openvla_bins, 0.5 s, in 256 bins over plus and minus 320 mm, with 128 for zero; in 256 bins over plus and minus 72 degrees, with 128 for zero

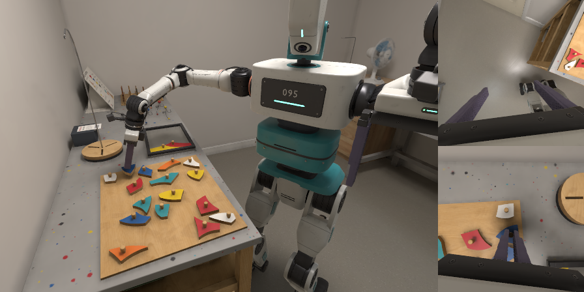R -374 75 995, -27 88 39, -20 -45 87, 12. L 300 79 409, 2 89 46, -78 -28 57, 128. Base. Camera 573, -2 -89 -46

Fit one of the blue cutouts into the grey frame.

143 101 140 129 159 144 1 128 128 128 128 128 128 255 128 128 128
